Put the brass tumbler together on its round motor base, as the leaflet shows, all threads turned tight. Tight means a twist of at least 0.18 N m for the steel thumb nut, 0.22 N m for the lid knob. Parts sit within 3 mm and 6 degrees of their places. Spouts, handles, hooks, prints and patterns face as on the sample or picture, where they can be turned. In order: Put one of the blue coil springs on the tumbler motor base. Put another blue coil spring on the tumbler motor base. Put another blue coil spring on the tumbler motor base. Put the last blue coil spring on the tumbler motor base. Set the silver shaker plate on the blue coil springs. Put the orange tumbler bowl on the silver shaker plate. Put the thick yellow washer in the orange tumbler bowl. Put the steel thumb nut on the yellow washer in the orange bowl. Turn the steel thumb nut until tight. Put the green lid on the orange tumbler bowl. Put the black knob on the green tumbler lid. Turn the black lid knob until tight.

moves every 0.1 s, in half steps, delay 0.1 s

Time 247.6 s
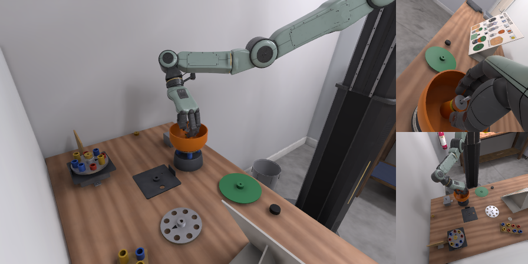C529 R494596430500600499549499413035t520529649i531583650m508583650r487548580e559528458

hold
hold
Rt500504500i500496500m500496500
Rt500505500i500495500m500495500
Rt500505500i500495500m500495500
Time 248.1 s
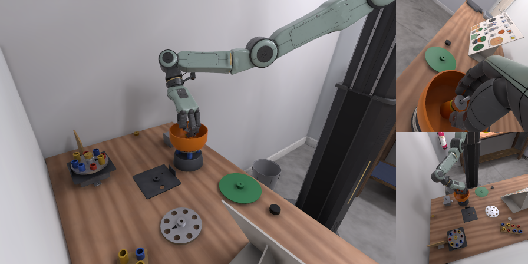C529 R494596430500600500549499413034t520529649i531582650m508583650r487548580e559528458

Rt500505500i500495500m500495500
R500500500502502500500t500504500i500495500m500495500
Rt500501500i500499500m500495500
R500500500500510500500t500507498i499496498m500497498r500500499
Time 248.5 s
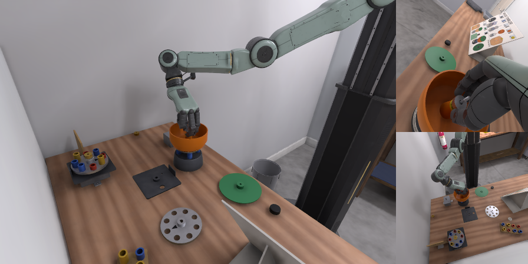C529 R494596430500600500549500413023t520535649i531577650m508577650r487548580e559528458

R498502502500524500500t501519494i498490497m499492496r500500497
R498500502500536500500t503531489i498485495m499487494r500500496
R500500502500546500500t503527491i498486496m499488495
R500500500498554502500t503528490i498484495m499486494r500500496
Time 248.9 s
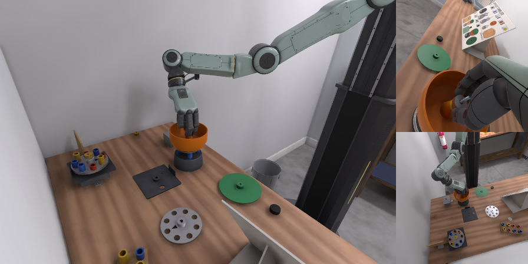C529 R494596430501600500533500406020t520537648i531577650m508576649r487548577e564535459

R502500500500560502500t503529489
R502500502500566500500r500500497
R500500502500572500500r500501497
R500500500500576500500
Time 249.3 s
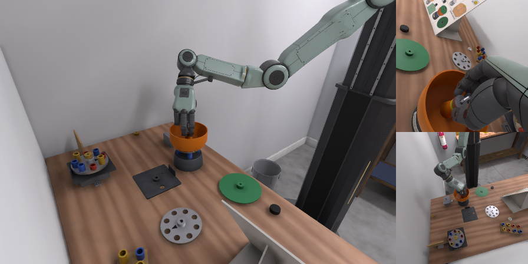C529 R494596430500600500488500401019t519537648i532576650m507575649r487548573e577550461

R502500500500578500500i497484494m500486494r500501497
R502500500500576502500
R502500500500574502500r500501497
R502498500500572500500
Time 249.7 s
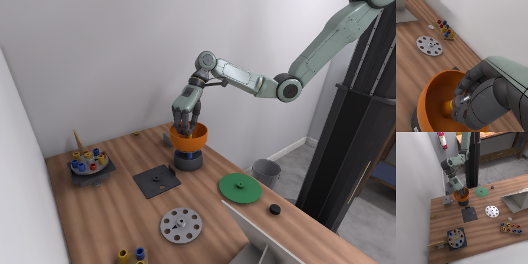C529 R494596430500600500435500424019t519537648i532576650m507575649r487550570e593562460

R502498500500570500500
R500500500500570500500r500502499
R500498500502568500500
R500498500502568500500
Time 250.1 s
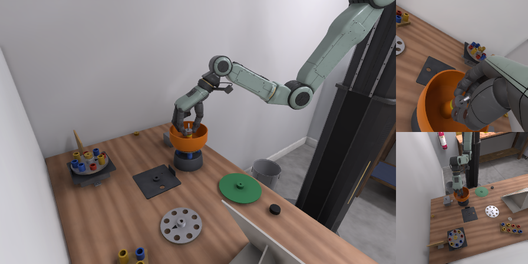C529 R494596430500600499405500470019t519537648i532576650m507575649r487551568e602567455

R500498500500570500500
R500498500500570500500
R500498500502570500500
R500498500502572500500
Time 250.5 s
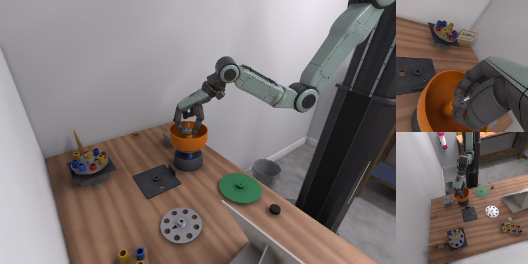C529 R495596430500600499403501523019t519537648i531576650m507575649r487552567e603567450

R500498500502574500500
R500498500502576500500
R500498500500580500500
R500498500500580500500
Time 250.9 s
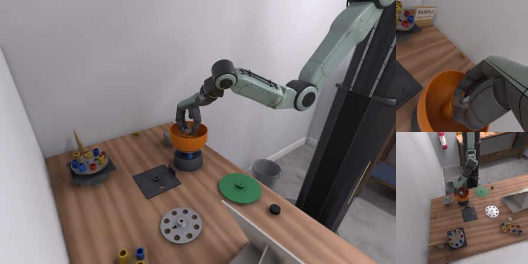C529 R495596429500600500430500572019t519537648i531576650m507575649r487552567e596562441

R500498500502578498500
R500498500502570498500
R500498500500556500500
R500498500500540500500
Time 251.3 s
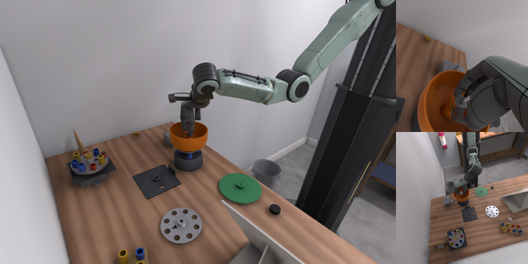C529 R494596429500600500482500598019t519537648i531576650m507575649r487552567e583550434

R500498502500526500500
R500498502500514500500
Rt505530489i497484495
hold
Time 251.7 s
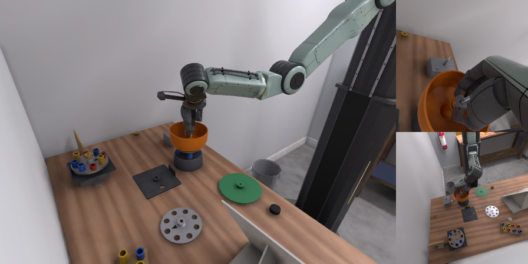C529 R494596429500600501505499600019t519537648i531576650m507575649r487552567e577543432

hold
R500498500t502515495i498492497m500493497
R500498500500498500500t499500500i500500499m500501500
Rt499500500
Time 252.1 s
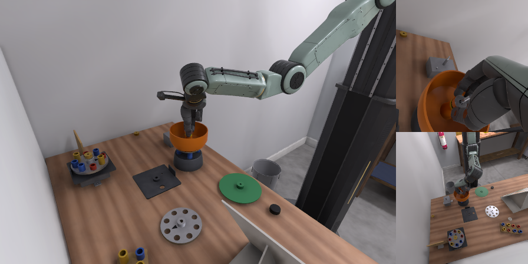C529 R494596429500600500505500600019t520537648i531576650m507575649r487552567e577543432

R500498500500496500500t499500500i500501500m500501500
R500498500500484500500t500500499m500501500
R500500502500470500500i500501500
R500500502500452500500t500496500i500505500m500505500r500500501
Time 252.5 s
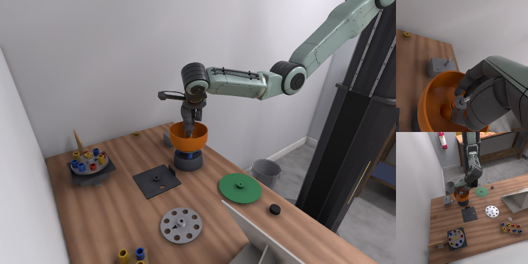C529 R494596429500600500495500600024t520534648i531578650m507577650r487552567e580547433

R502500502500434500500t500494500i500506500m500507500r500498505
R502500502500426500500t500494500i500504500m501505500r500498506
R500500502500422500500t500497500r500499506
R500500502498420500500t500500501r500499506
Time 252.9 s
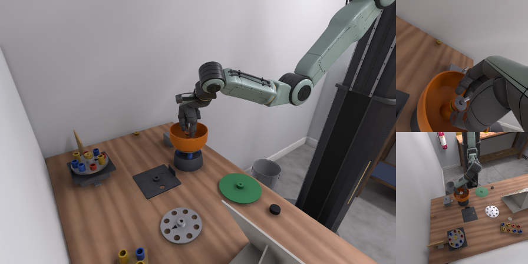C529 R494596429500600500454500589035t520529648i531583650m508583650r487550571e590556437

R500502502498422500500t500501500r500499506
R500502502498426502500t500501500i499500500r500498505
R500500500498428502500
R500500500500428500500
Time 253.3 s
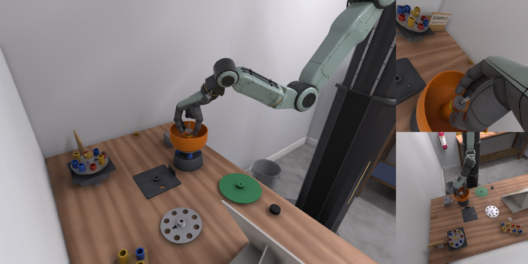C529 R495596430500600500409500541035t520529649i531583650m508583650r487549579e602566448

R498500500500430500500
R498502500498434500500
R498502502498434500500
R500500502498432498500
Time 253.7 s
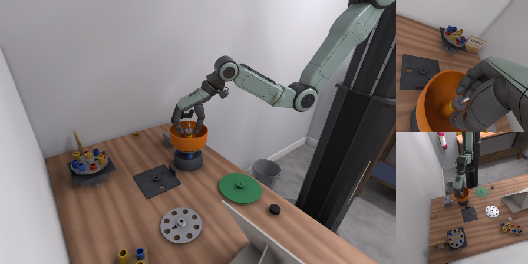C529 R494596430500600501401500489035t520529649i530583649m508583650r487548579e603567454

R498500500498432498500
R498500500498432498500
R498502500498430498500
R498500500498428498500
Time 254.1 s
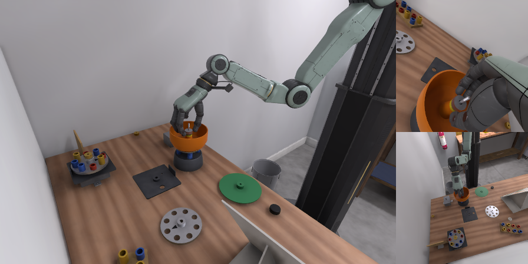C529 R494596430500600501416500446035t520529649i530583649m508583650r487548579e598565457

R498500500498426498500
R498500500498424498500
R500500500500422498500
R500498500500422498500
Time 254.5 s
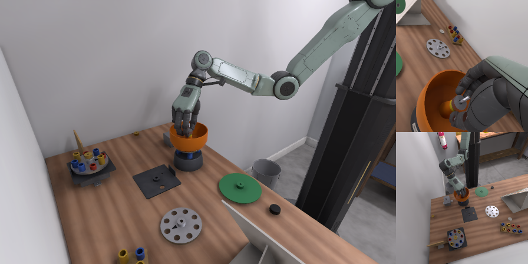C529 R494596430500600500466500406035t520529649i530583649m508583650r487548579e582554461

R498498500500428498500
R498498500500434498500
R500498498500438500500
R500498498500444500500
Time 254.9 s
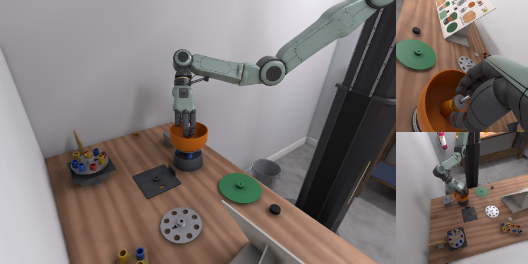C529 R494596430500600500520500402035t520529649i530583649m508583650r487548579e567539460

R502498500500456500500
R502498500500470500500
R500500500500482500500
hold
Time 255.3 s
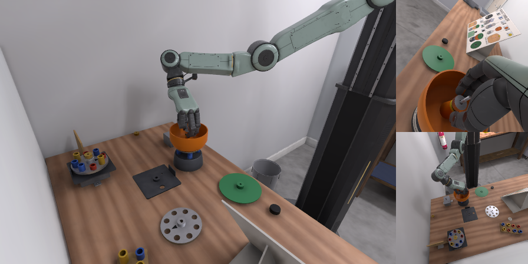C529 R494596430500600500548500412035t520529649i530583649m508583650r487548579e559528458

R500498500
hold
Ri500501500
Rt500503500i500498500m500496500
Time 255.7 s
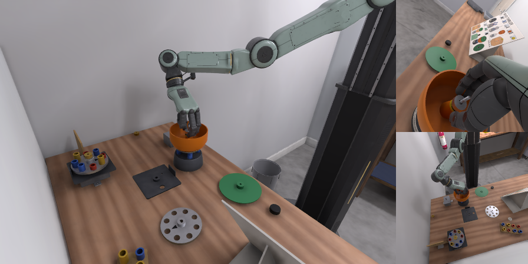C529 R494596430500600499549500413035t520529649i530583649m508583650r487548579e559528458

Rt500504500i500497500m500495500
R500500500502502500500t500504500m500495500
Rt500504500i500497500m500495500
R500500500500502500500t500504500i500497500m500495500
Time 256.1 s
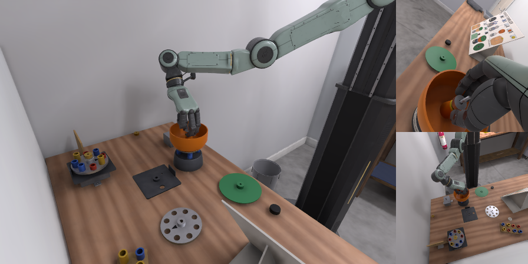C529 R494596430500600500549500413026t520533649i530580649m508578650r487548579e559528458

Ri500497500m500495500
R498500500500510500500t500499500i500497500m500501500
R498500500500522500500t500501500i500501500m500498499
R500500502500536500500t501513497i499495499m499493497r500500498
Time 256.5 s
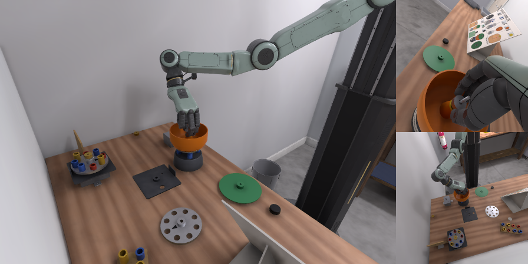C529 R494596430500600500541500409024t520534649i531578650m508577650r487548579e562532459

R500500502500548500500t502526492i499489497m499487495r500500496
R502500502500554500500t503529490i498485496m499485494
R502500502500558500500t503530488i498484495m499484493r500500496
R502500502500566500500t503531488i498484495m499483493r500500497
